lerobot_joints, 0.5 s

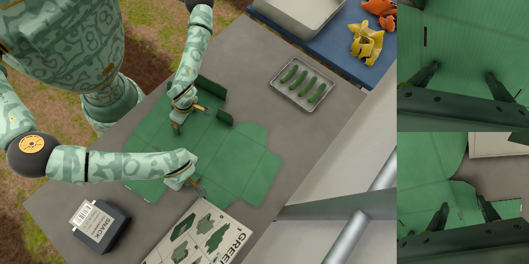R joints 96 21 -113 62 125 -76 59, 598 -160 59, 0 10 -99, 0 -99 -10, 61. L joints 84 11 -102 81 102 -87 100, 478 17 15, 1 0 -100, 2 -100 0, 103. Torso joints 299. Base. Camera 709 -260 813, -19 31 -93, 84 54 1
{"right_j1.pos": 95.7, "right_j2.pos": 21.2, "right_j3.pos": -112.6, "right_j4.pos": 61.9, "right_j5.pos": 125.5, "right_j6.pos": -75.8, "right_j7.pos": 58.5, "right_grip.pos": 56, "left_j1.pos": 83.8, "left_j2.pos": 10.9, "left_j3.pos": -102.2, "left_j4.pos": 81.3, "left_j5.pos": 102.2, "left_j6.pos": -87.0, "left_j7.pos": 100.3, "left_grip.pos": 94, "t1.pos": 299.0, "forward.pos": 0.0, "left.pos": 0.0, "turn_left.pos": 0.0}

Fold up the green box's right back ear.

{"right_j1.pos": 88.8, "right_j2.pos": 25.3, "right_j3.pos": -107.3, "right_j4.pos": 58.5, "right_j5.pos": 125.9, "right_j6.pos": -70.6, "right_j7.pos": 47.1, "right_grip.pos": 55, "left_j1.pos": 82.9, "left_j2.pos": 10.7, "left_j3.pos": -102.5, "left_j4.pos": 80.5, "left_j5.pos": 101.3, "left_j6.pos": -86.3, "left_j7.pos": 99.6, "left_grip.pos": 95, "t1.pos": 298.3, "forward.pos": 0.0, "left.pos": 0.1, "turn_left.pos": 0.0}
